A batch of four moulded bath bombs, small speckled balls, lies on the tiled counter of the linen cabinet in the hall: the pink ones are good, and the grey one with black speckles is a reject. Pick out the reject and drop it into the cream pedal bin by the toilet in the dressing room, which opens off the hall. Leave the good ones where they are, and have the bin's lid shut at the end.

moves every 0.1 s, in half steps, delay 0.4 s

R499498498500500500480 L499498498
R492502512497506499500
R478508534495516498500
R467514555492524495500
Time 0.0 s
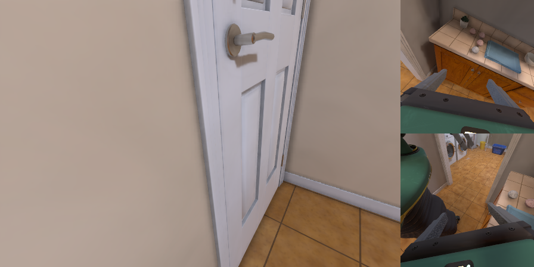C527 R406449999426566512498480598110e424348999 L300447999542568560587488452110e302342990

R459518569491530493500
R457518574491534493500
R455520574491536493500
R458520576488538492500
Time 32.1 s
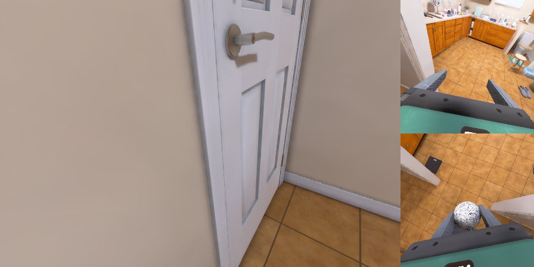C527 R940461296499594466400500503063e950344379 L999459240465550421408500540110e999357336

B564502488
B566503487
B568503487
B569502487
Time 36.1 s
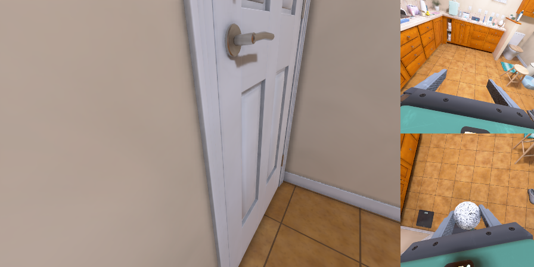C527 R866461111490594468405500531063e897344185 L926459035445550433423500564110e979357116

B534501497
B537501497
B540501496
B544501496
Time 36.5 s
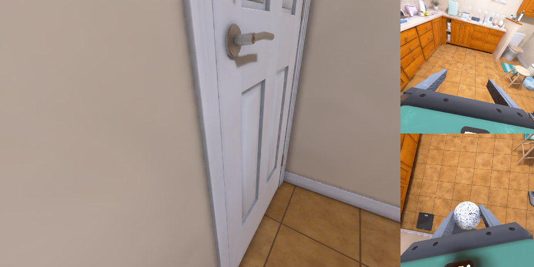C527 R861461100489594468405500531063e893344175 L920459023444550434424500565110e974357106

B547502496
B549502495
B552502495
B554502495
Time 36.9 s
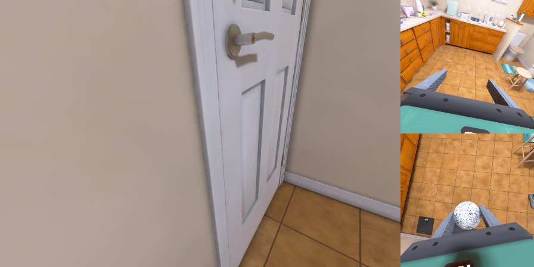C527 R853461085489594468405500532063e887344161 L912459008443550434424500565110e967357090

B557502495
B559501495
B561501494
B563502494
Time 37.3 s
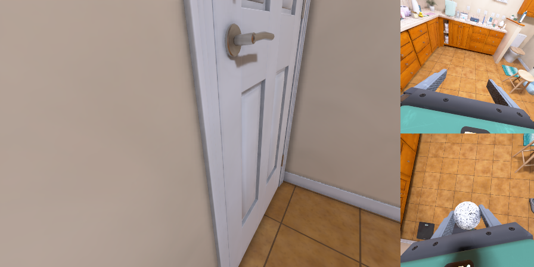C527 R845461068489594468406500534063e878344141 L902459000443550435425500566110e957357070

B565503494
B567502494
B568502494
B569502494
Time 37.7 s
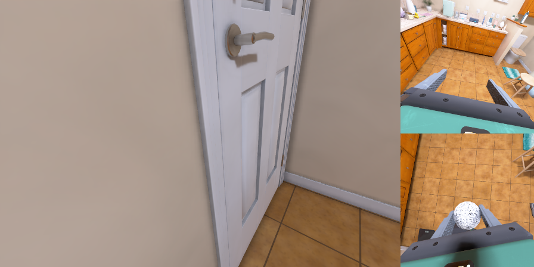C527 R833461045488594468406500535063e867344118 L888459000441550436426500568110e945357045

B570502494
B572502494
B572502493
B573502493
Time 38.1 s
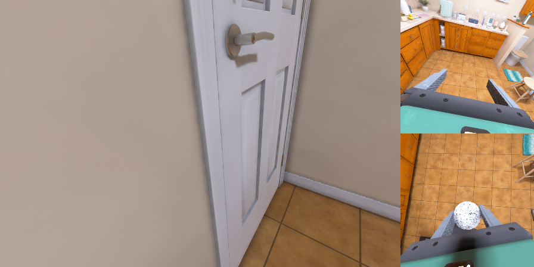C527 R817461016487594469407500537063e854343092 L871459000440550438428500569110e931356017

B573503493
B574503493
B574502494
B573502494
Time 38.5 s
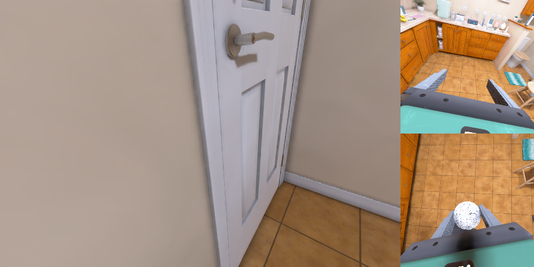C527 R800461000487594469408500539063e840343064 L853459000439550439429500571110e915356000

B573502493
B573502493
B572502494
B571502494
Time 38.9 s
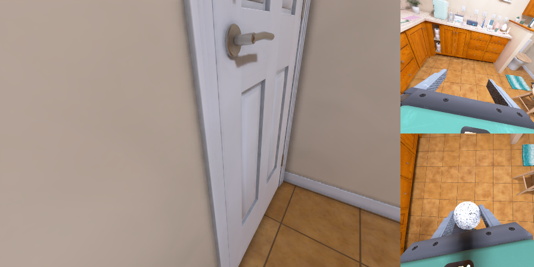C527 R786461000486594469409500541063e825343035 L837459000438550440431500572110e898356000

B570502493
B569503493
B568503494
B566502494
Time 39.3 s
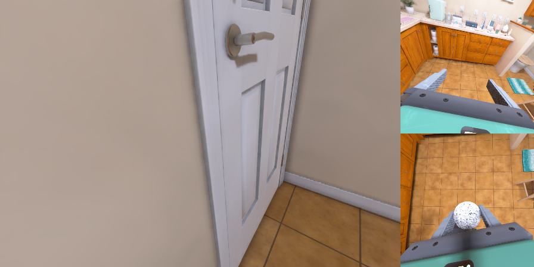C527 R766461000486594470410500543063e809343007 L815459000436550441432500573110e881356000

B564502494
B563502495
B561502495
B559501495
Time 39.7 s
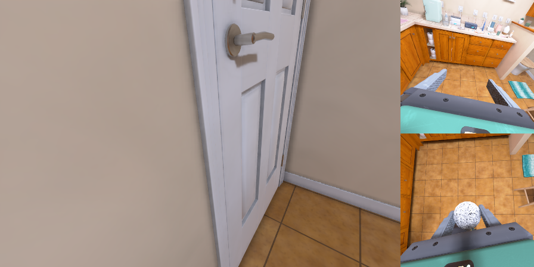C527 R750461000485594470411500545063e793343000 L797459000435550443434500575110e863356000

B556502495
B554502495
B551502495
B548501495
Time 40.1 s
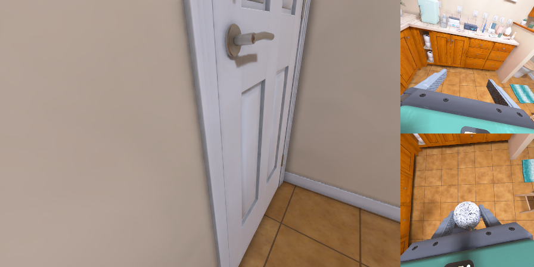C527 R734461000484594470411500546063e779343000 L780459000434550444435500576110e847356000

B546501496
B543501496
B540502496
B537502497
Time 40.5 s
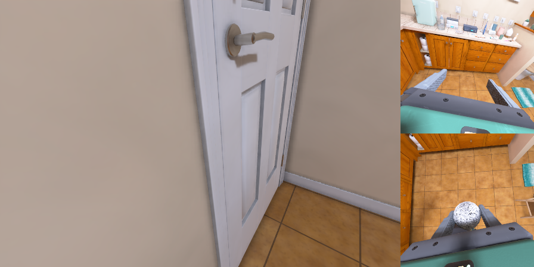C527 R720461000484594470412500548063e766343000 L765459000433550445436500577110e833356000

B534501497
B530501497
B527501498
B523501498
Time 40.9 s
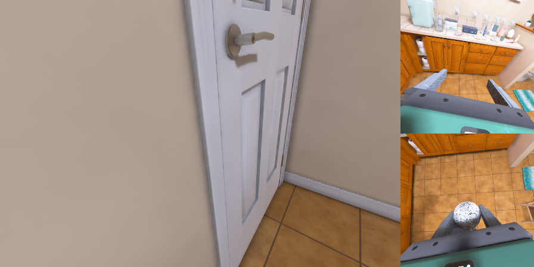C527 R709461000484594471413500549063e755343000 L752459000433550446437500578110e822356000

B520500498
B517500498
B513501499
B509501499
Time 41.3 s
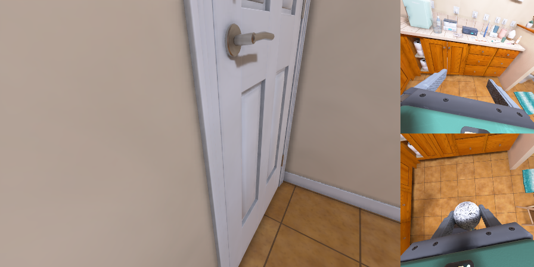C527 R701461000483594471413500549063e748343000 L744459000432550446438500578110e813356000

B505500500
B502500500
B503501496
B507503490
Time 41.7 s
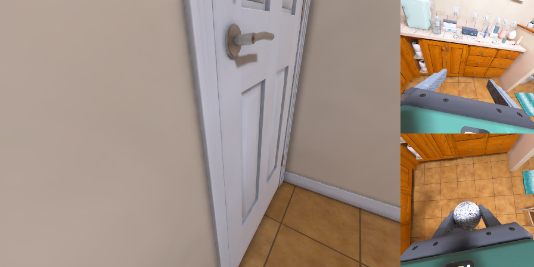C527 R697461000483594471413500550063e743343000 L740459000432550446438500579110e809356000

B511505483
B516508475
B521510468
B526511461
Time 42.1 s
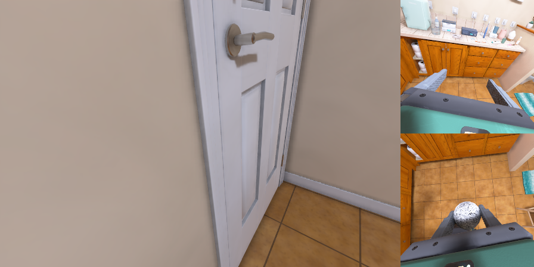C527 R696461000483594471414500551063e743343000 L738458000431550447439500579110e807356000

B530513455
B534514450
B537515444
B541517439
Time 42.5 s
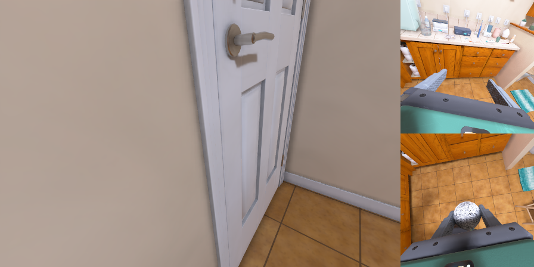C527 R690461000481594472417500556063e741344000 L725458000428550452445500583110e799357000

B544518434
B547519430
B549520427
B551521424
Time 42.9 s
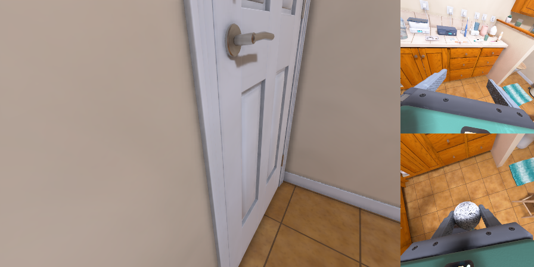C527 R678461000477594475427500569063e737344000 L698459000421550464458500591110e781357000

B553521422
B554521420
B554521419
B554521419
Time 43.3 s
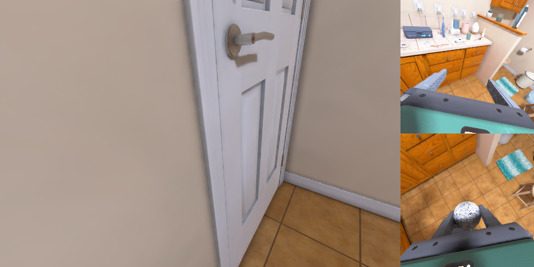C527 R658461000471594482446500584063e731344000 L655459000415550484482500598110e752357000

B554521420
B554521421
B553521422
B551520424
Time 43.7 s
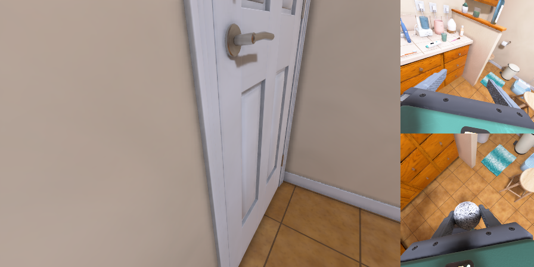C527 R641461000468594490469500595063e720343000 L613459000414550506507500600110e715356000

B548519428
B546518432
B543518435
B540517440
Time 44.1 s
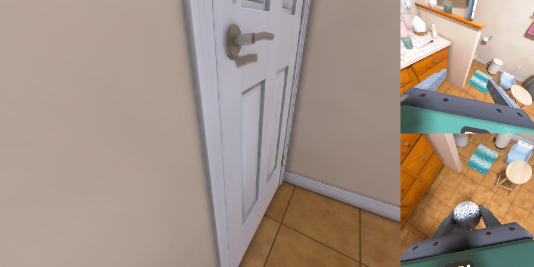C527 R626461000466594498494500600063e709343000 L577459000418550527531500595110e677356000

B536515445
B533513451
B529512457
B524511464
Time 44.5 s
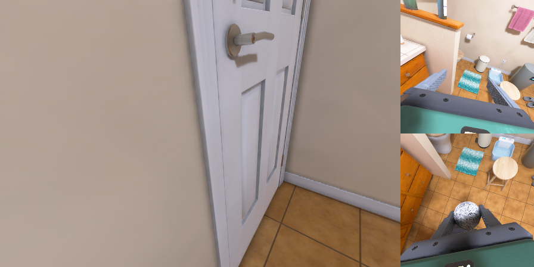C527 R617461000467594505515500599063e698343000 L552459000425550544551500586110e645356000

B519509470
B515507477
B510505484
B505502492
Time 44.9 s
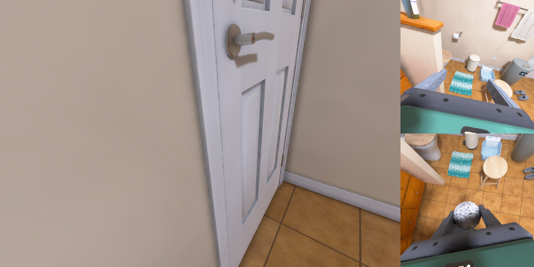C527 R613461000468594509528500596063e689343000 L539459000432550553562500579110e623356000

hold
hold
hold
hold
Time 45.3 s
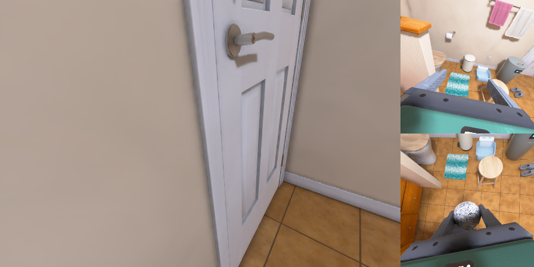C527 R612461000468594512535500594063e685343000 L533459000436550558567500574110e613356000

hold
hold
B502500500
B506500500
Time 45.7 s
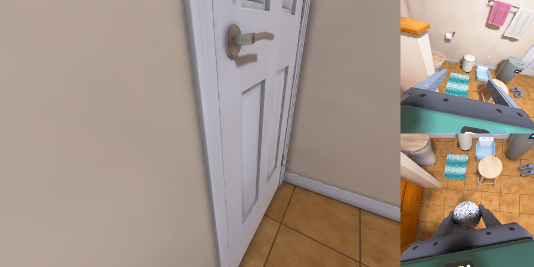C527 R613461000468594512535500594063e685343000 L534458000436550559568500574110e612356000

B510500500
B514501499
B518501499
B523501499
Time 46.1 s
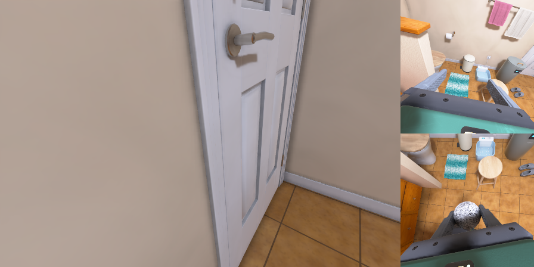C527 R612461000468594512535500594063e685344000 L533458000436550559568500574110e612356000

B527501499
B530502499
B534502499
B538502499
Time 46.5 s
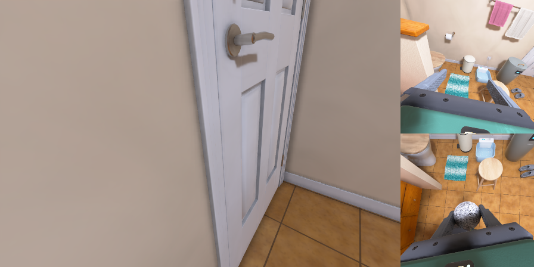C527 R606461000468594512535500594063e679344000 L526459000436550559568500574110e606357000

B542502499
B545502499
B548502498
B551502498
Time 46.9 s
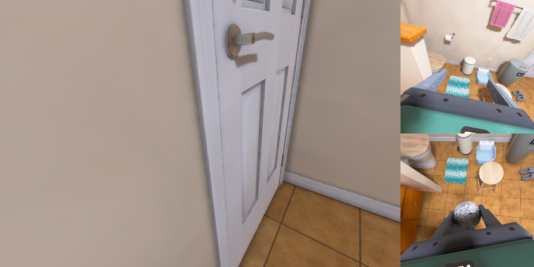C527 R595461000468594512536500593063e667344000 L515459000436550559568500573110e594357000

B554503498
B557503498
B560503498
B562503498
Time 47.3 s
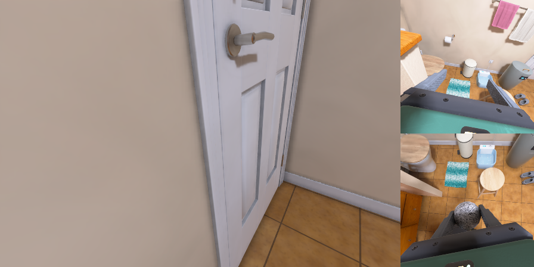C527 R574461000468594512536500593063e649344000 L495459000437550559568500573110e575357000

B564503498
B566503498
B568503498
B569503498
